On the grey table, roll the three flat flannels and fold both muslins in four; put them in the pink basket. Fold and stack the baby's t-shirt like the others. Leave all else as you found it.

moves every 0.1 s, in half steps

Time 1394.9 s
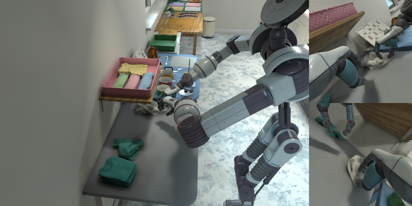C534 R517781665464592486414462466029t521534653i530581654m506585654e648681718 L516760618471591528566541437035t521470653i530414655m506414655e542686475

R498504496503498490500t502519495
R498498502505500490500t501509498i500494499
R500502502503500490500t500498501i500501501m500499500
R496500500503500490500t499493503i500503502m500500501
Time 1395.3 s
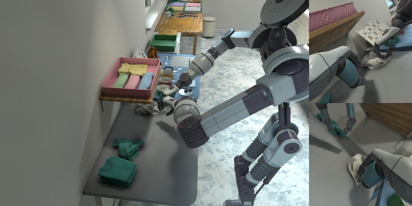C534 R516781665471595488412468464004t523549649i530570652m506579652e638671719 L516760618471591528566541437035t521470653i530414655m506414655e542686475

R498504498505500488500t499492503i500503502
R494500496505500486500t499494502
R496502498505500486500m500499501
R496502500505500486500t500497501i500501501m500500501
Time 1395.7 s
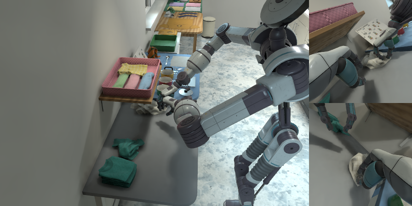C534 R516782665479597491410477463014t522542652i530573654m506579654e627661719 L516760618471591528566541437035t521470653i530414655m506414655e542686475

R496500502505500490500t500494501i500506501m500503501
R494500500504500494500i500507500m500503500
R494502498502500496500t500491501i500510500m500506500
R492500499502500496500t500496500i500504500m500501500
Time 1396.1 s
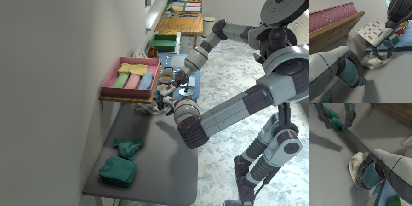C534 R515782665484598494409483463025t522536653i530581654m506582654e620654718 L516760618471591528566541437035t521470653i530414655m506414655e542686475

R494500496t499494500i500504500m500503500
R494502496502500498500t499495500i500502500
R494500496502500498500t500493500i500505500m500505500
R494500498i500503500m500503500
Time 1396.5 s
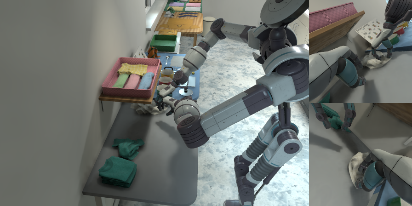C534 R514782664486599495408485463035t521530653i530586654m506586654e616652717 L516760618471591528566541437035t521470653i530414655m506414655e542686475

R494500498500500498500t500492500i500505500m500505500
R494502496500500498500t500496500i500503500m500503500
R494502496t500493501i500506500m500505500
R494500498502500498500t500496501i500503500
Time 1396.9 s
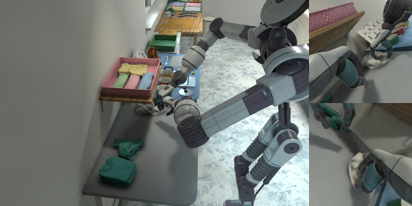C534 R513782664487599495408486463047t521523653i530591654m506591654e614651716 L516760618471591528566541437035t521470653i530414655m506414655e542686475

R494502498t501493500i500506500m500506500
R494502496t501495500i500503500m500503500
R496502496500500498500t500494500i500505500m500505500
R494502496t500496500i500502500m500502500
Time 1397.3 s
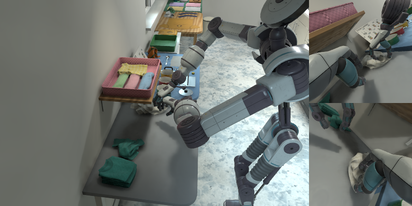C534 R512782664488599496408487463057t521518653i530596654m506596654e611649715 L516760618471591528566541437035t521470653i530414655m506414655e542686475

R494502496t501493500i500505500m500505500
R494502498t501496500i500503500m500502500
R494500498500500500500t501493500i500505500m500505500
R494500496t501495500i500502500m500502500
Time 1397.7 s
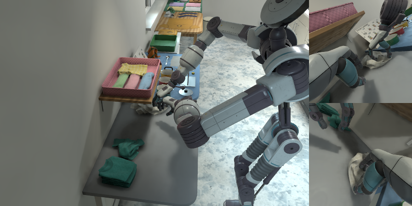C534 R511782663489599496408488463067t521513653i530601654m506601654e609648714 L516760618471591528566541437035t521470653i530414655m506414655e542686475

R494502496500500500500t500492500i500505500m500505500
R494502496t500496500i500503500m500502500
R494502498t500494500i500505500m500505500
R496502498500500498500t501497500i500503500m500503500
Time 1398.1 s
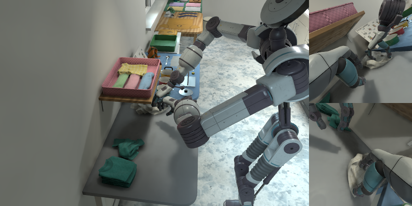C534 R509782662489599496408489463078t521507653i530605654m506605654e607648713 L516760618471591528566541437035t521470653i530414655m506414655e542686475

R496502498t501494500i500505500m500505500
R494500498t501496500i500503500m500503500
R494500498t501494500i500505500m500505500
R494500498t500497500i500503500m500503500
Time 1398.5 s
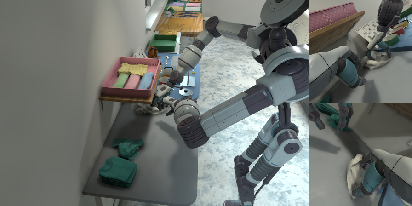C534 R508782662491599496408490463088t522502653i530610654m506610654e605647712 L516760618471591528566541437035t521470653i530414655m506414655e542686475

R494500496502500500500t500494500i500505500m500505500
R492500497t500496500i500503500m500503500
R492500497t500494500i500505500m500505500
Rt500495500i500507500m500507500
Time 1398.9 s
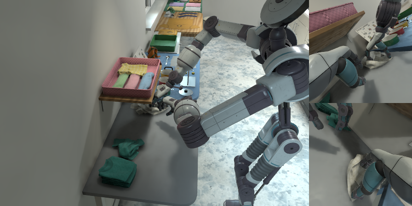C534 R507782662491600497408490463098t522496653i530615655m505616654e603646711 L516760618471591528566541437035t521470653i530414655m506414655e542686475

Rt499495500i500508500m500508500
hold
Rt500498500
hold
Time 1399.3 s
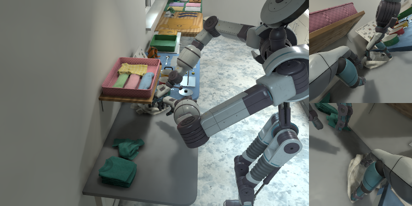C534 R507782662491600497408490463111t521492653i530623655m505623654e603646711 L516760618471591528566541437035t521470653i530414655m506414655e542686475

hold
hold
R504498500495500508500t500502500i499497500m500498500
R508494501491500517500t500505501i499496501
R515492509491502521500t500517503i499489502m500494501
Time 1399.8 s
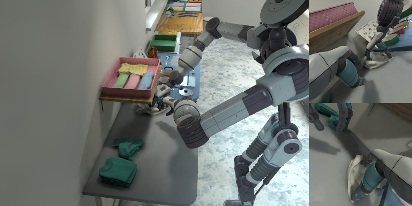C534 R507781661487599494408485463107t521494654i530621655m505622654e609651714 L516760617471591529566541437035t521470653i530414655m506414655e542686475

R511492509492502523500t501529502i500482502m500490500
R509492507493500521500t502532501i500481501m500489500
R508494505493500519500t500485497i501510498m500500499
R506492506493502517500t500477497i500513498m500503500
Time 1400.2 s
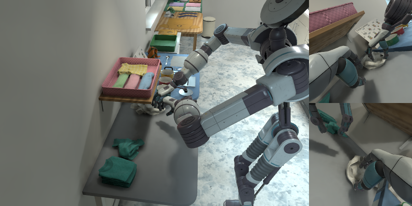C534 R509779662474596490411472464071t522518656i530606657m506612654e626664718 L516760618471591528566541437035t521470653i530414655m506414655e542686475

R511498507495502512500t500483497i500508498m500501500
R510500505495500512500t500497498
R508500505497500510500t500503500i500497500m500496500
R509502507497502508500t500505500i500498500m500498500
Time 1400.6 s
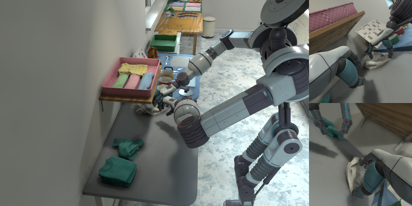C534 R511778663467594487413465466089t522504653i530613655m505613654e637673718 L517760618471591528566541437035t521470653i530414655m506414655e542686475

R502502504t500511501i500492501m500495500
R506506502t501522499i500486500m500492499
R502504500500502504500t501522499i500485500m500491499
R504504500t500495499i500501499m500498500
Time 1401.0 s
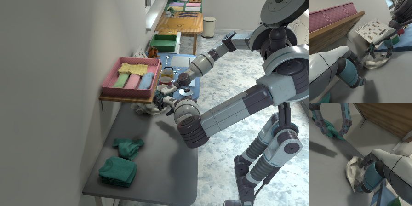C534 R512779664465593487413462467058t522524653i530599655m506604654e641677718 L516760618471591528566541437035t521470653i530414655m506414655e542686475

R504500502t499489501i500504500m500499501
R506500502498500502500
R506502502t499500500i500497500m500498500
R508504501498502502500t500504500i500499500m500499500
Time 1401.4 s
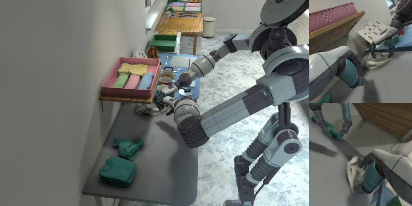C534 R513779664464592486414461468067t521515654i530603655m506603654e644679718 L516760618471591528566541437035t521470653i530414655m506414655e542686475

R504504502t501511499i500494500m500496500
R506504502t502521497i500487499m500493499
R504502502500500502500t502521497i500486498m500492499
R506504502500502502500t499494501i501500500m500497500
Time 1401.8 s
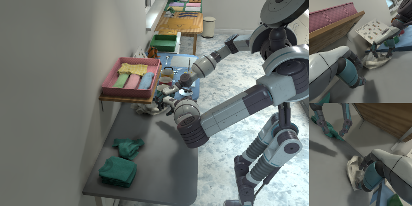C534 R514779665462592486414460468038t523534651i530590654m506596654e646681717 L516760618471591528566541437035t521470653i530414655m506414655e542686475

R506502502498502504500t499488502i500503501
R506502502m500498501
R506504502t500504499i500496499m500499500
R504502502500500504500t500499500i500499500
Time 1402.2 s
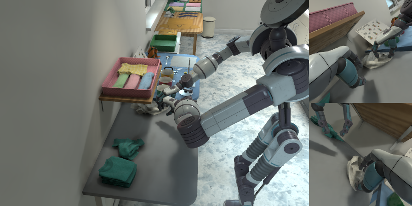C534 R515780665461591486414458469047t522526653i530592654m506594654e650684716 L516760618471591528566541437035t521470653i530414655m506414655e542686475

R506504502498502504500t500502500i500497500m500497500
R508504501498502504500i500497500m500496500
R506502504t500502501i500495500m500496500
R504504502500500500500i500496500m500495500
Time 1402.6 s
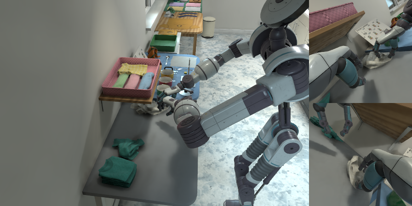C534 R516780665458590486415456470039t521530653i530588654m506591654e654688715 L516760618471591528566541437035t521470653i530414655m506414655e542686475

R502504502500502498500t500502500i500496500m500496500
R502504500502502496500t500502500i500497500m500496500e481474511
R504506502502500496500t500503500i500496500m500496500e477468512
R502504502502500494500i500496500m500496500e475466512
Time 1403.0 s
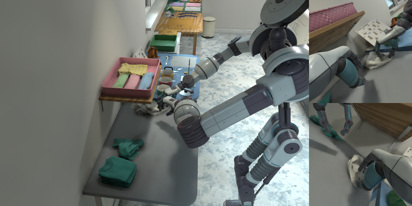C534 R517781666460591487414458471029t521535653i530583654m506585654e651684717 L517760618471591528566541437035t521470653i530414655m506414655e542686475

R502504500502500494500t500501501i500496500m500496500
R502506498503502490500t500502500i500496500m500496500
R502504502505502488500t500502500i500496500m500496500
R498504500505502488500t501501501i500496500m500496500
